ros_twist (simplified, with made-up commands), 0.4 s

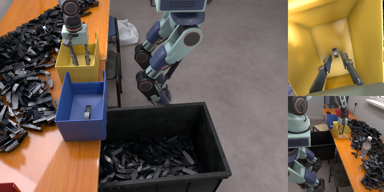R 448 315 733, 0 0 -100, 100 2 0, 36. Camera 241 1172 1431, -6 -68 -73, -100 7 2

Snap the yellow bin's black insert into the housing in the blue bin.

twist: {linear: {x: 0.001, y: 0.000, z: 0.000}, angular: {x: 0.00, y: 0.00, z: 0.00}}
gripper: {position: 0.000}
